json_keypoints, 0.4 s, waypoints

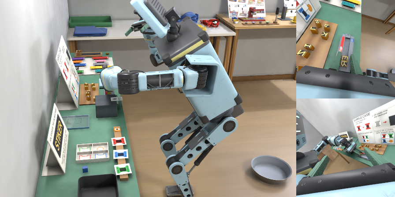R 301 -318 1121, 55 81 -22, 72 -59 -36, 110. L 473 -114 846, 0 -73 -69, -100 -1 1, 27. Base. Camera 529 1625 1672, -14 -88 -46, -99 15 2
{"right": {"points": [235.6, -414.7, 1146.8, 254.3, -279.5, 1144.6, 348.3, -355.8, 1097.2]}, "left": {"points": [473.1, -26.7, 928.7, 449.6, -114.1, 846.4, 496.8, -113.7, 846.0]}, "base": [0.0, 0.0, 0.000]}

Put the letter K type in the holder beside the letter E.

{"right": {"points": [235.4, -414.5, 1147.0, 254.2, -279.4, 1144.8, 348.1, -355.7, 1097.3]}, "left": {"points": [473.2, 78.8, 1022.1, 483.7, -12.4, 940.4, 532.5, 8.8, 940.3]}, "base": [0.0, 0.1, 0.000]}
